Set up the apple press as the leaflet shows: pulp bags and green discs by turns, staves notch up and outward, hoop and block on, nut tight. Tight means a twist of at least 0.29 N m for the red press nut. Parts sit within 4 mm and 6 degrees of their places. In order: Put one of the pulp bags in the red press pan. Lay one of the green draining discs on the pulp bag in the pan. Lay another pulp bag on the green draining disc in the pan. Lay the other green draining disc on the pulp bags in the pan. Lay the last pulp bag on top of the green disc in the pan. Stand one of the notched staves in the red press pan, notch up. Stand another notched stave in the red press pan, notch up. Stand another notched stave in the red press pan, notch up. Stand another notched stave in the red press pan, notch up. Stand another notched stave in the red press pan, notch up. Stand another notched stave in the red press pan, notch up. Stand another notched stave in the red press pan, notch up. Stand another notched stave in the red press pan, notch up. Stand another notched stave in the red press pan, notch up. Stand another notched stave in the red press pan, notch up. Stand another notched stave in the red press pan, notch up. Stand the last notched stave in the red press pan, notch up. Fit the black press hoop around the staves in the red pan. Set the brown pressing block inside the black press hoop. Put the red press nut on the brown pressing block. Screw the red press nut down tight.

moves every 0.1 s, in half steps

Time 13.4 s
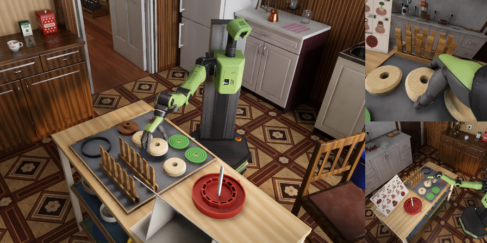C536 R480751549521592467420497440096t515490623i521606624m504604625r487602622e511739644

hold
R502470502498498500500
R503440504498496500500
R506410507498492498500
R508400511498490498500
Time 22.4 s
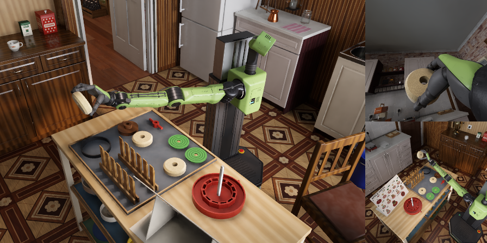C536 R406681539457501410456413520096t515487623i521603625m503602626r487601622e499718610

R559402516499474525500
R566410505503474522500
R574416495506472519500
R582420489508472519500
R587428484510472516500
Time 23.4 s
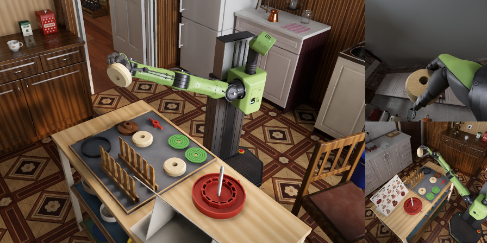C536 R449645532505512401481403487096t516488623i521602626m503602626r487600622e506696611

R602474462522474508500
R602480460526474507500
R606488460527476504500i499490502m501493500
R606494461527478504500
R606502460527478504500
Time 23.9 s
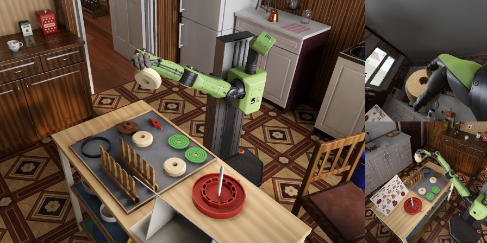C536 R477642521526535410492408462096t515487623i521600626m503601626r487597622e515687606

R604504460529478504500r500498500
R604514460531480502500
R602520462533482501500
R603528464533484501500
R601530465535484503500
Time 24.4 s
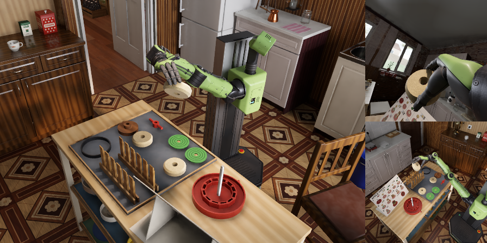C536 R504648511539559429503423437096t515487623i521600626m503601626r487597622e525682598

R599536467535486501500
R599542467535488501500r500497500
R598550469537490502500
R596552472537492502500
R593556475539494502500
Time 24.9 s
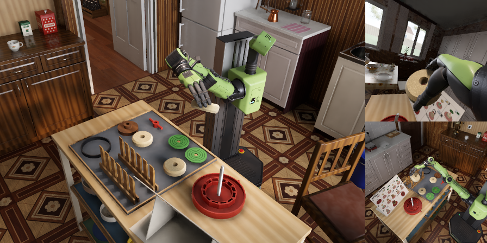C536 R528659504543578454511445417096t515487623i521600626m503601626r487597621e537681590

R585564474537496502500
R575574470537498502500
R562584467535500501500
R546592464531502502500t499521505i499491502r501496501
R528582470523502503500
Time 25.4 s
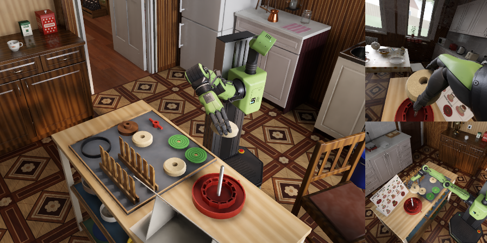C536 R547679497543589483513475404096t516487623i521600626m503601626r487597621e546686581

R513548483513502501500
hold
hold
hold
hold
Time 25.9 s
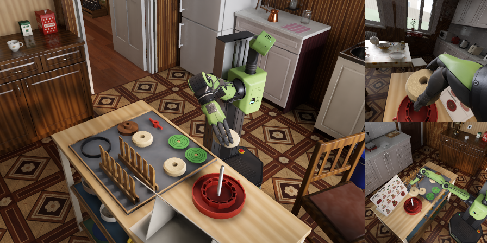C536 R550688494542590490512483402096t515488623i521601626m503602626r487597622e547688579

R499540484507502503500
R498580470515506503500t500520505i499491502m501491501r501497500
R497596466517506503500
R494576473513504501500
R493546487507504503500
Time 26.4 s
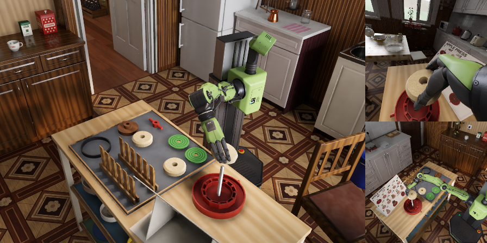C536 R549705488540592498509494401096t515488623i521601626m503602626r488598622e547694576

R495526495
R498512498t501519504i499492501m501490500r500495501
hold
R500494502500500500500
hold
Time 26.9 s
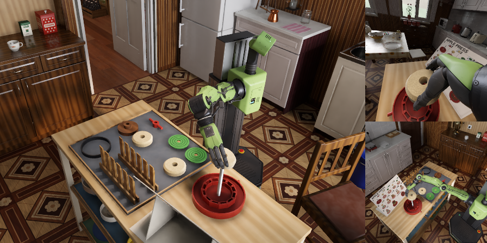C536 R548709487539592498508495400096t516488623i521601625m503601626r487597622e546696575

hold
hold
R500502500499500494500
R500508498499500486500t499520504i499492502r501497500
R498512498498502480500
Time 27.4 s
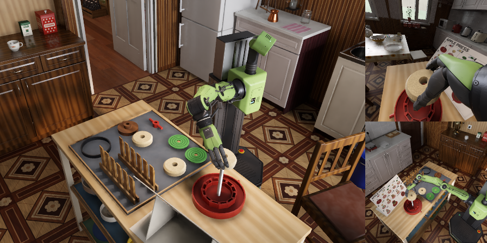C536 R548710487543590498507494400096t516488623i521601625m503601626r487597622e544695577

R498512498498504480500
R498512498496504478500
R500514498496506480500
R500518498499504486500
R500522500502502491500
